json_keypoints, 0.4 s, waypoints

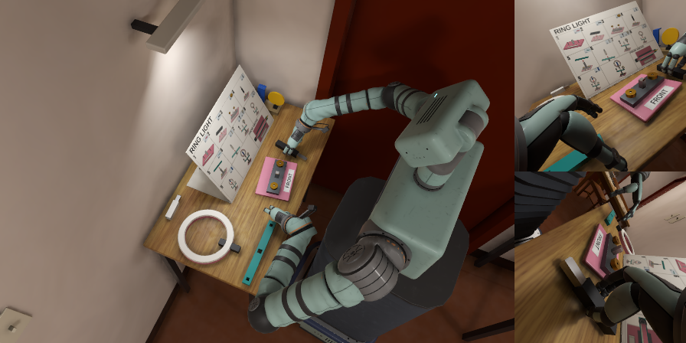R 448 -239 16, 26 -2 -97, 9 100 0, 16, tips 13 24 104, 21 53 105, 6 54 105. L 327 44 73, 3 -42 -91, -100 -8 0, 76, tips 13 5 105, 20 -84 106, 6 -83 105. Base. Camera 121 570 1364, 25 -42 -87, -86 -52 1
{"right": {"points": [417.2, -237.1, 132.3, 446.4, -257.6, 16.3, 449.6, -221.3, 16.4], "thumb": [12.9, 24.3, 104.1], "index": [20.8, 53.2, 105.0], "middle": [5.7, 53.5, 105.0]}, "left": {"points": [323.3, 94.7, 182.0, 279.4, 40.5, 73.1, 375.5, 48.4, 73.1], "thumb": [12.5, 5.5, 104.7], "index": [20.1, -83.8, 105.7], "middle": [5.5, -83.2, 105.1]}, "base": [0.0, 0.0, 0.000]}

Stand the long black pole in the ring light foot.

{"right": {"points": [426.1, -235.4, 166.8, 445.9, -242.8, 48.2, 449.1, -220.9, 49.4], "thumb": [14.7, 45.9, 96.0], "index": [18.7, 41.5, 101.0], "middle": [4.5, 43.8, 100.5]}, "left": {"points": [322.6, 95.9, 181.9, 278.9, 41.7, 73.2, 374.1, 48.6, 73.3], "thumb": [12.3, 5.4, 104.7], "index": [19.9, -82.9, 105.7], "middle": [4.9, -82.9, 105.8]}, "base": [0.6, -0.4, 0.000]}
